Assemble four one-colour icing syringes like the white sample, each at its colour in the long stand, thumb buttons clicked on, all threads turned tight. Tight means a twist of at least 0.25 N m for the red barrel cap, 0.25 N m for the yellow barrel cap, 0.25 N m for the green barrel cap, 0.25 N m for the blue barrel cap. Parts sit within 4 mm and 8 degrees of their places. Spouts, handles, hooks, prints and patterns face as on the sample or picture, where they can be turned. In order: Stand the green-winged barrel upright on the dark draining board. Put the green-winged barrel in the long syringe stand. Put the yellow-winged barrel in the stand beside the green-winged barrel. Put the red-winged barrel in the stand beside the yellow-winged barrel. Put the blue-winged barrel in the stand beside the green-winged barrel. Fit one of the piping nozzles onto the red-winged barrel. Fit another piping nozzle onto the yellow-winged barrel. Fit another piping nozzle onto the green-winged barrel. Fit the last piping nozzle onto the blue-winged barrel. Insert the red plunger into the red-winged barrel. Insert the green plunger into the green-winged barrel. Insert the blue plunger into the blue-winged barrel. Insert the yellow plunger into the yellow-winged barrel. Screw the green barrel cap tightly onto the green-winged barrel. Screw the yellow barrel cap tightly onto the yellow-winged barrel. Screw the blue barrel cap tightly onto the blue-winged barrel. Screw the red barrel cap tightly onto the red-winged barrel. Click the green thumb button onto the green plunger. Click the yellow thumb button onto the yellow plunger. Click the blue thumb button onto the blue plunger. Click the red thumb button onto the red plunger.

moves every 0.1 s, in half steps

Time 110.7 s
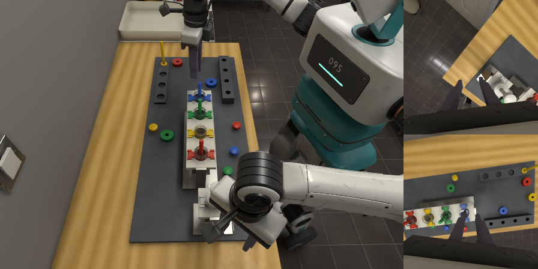C553 R495639420500600500526500597028e524585487 L521650292500600500424500565050e595581284

R454506595500508500500e524514558
R454518597502508500500e524520554
R454518595502508500500e521526548
R454520595502510500500e521526542
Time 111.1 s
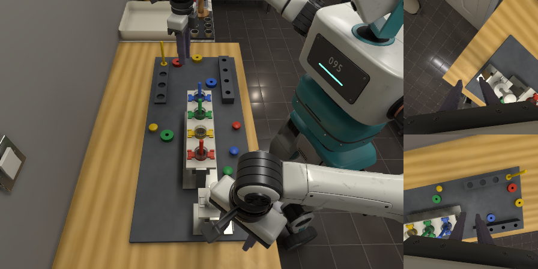C553 R485643442501600500532500595028e529590499 L521650292500600500424500565050e595581284

R454520595500510502500e520522538
R454522595500508502500e520518532
R454522595502508500500
R454520595502508500500
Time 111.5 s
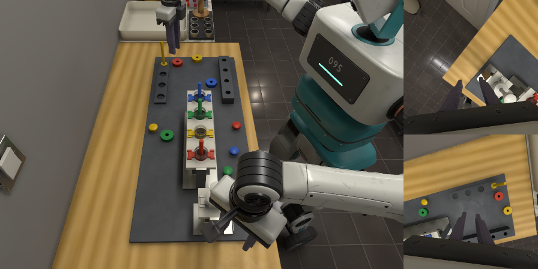C553 R475648463501600500538500592028e534594506 L521650292500600500424500565050e595581284

R454520593502508502500
R454520595500508502500
R452520596500508502500
R454520593502510502500
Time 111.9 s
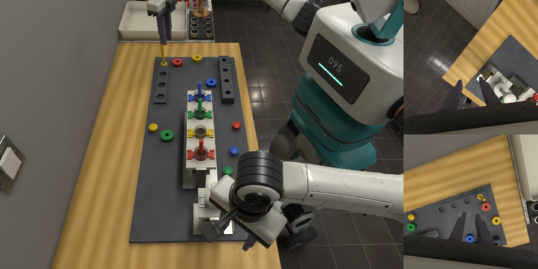C553 R465652484501600499544500590028e535598508 L521650292500600500424500565050e595581284

R455520587502508502500
R466524562502506502500
R482526534
R491518513
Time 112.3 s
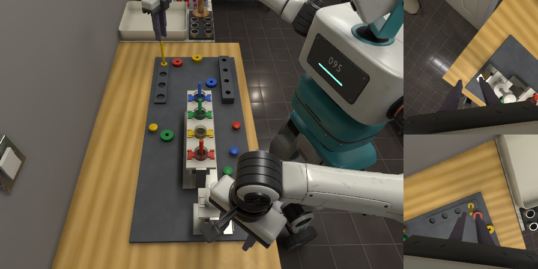C553 R459657496500600500548500588028e533599506 L521650292500600500424500565050e595581284

hold
R498500500500500500500
hold
R500500498
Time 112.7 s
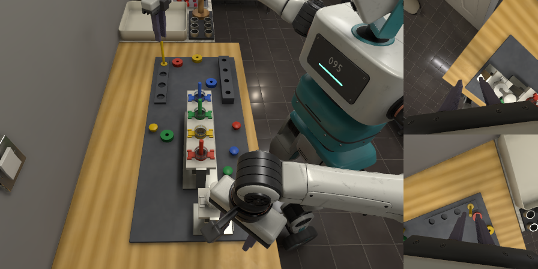C553 R459658496500600500548500588028e532600506 L521650292500600500424500565050e595581284

hold
hold
hold
R500518500
R500536498
